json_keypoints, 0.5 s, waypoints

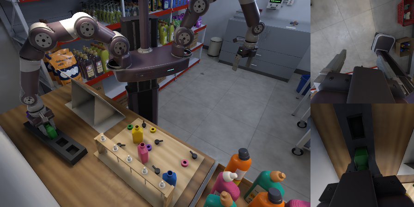R 115 -611 86, 0 1 -100, -57 82 1, 36. L 238 498 296, 0 0 -100, 0 -100 0, 94. Base. Camera 882 -333 762, -71 30 -64, 39 92 1
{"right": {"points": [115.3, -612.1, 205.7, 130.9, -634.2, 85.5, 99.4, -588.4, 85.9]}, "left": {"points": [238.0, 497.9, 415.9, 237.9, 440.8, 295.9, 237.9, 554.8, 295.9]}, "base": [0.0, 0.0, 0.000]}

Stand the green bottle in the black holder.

{"right": {"points": [115.4, -611.1, 204.9, 138.2, -643.6, 84.7, 92.5, -577.1, 85.2]}, "left": {"points": [238.2, 498.2, 415.7, 238.1, 441.1, 295.8, 238.1, 555.1, 295.6]}}
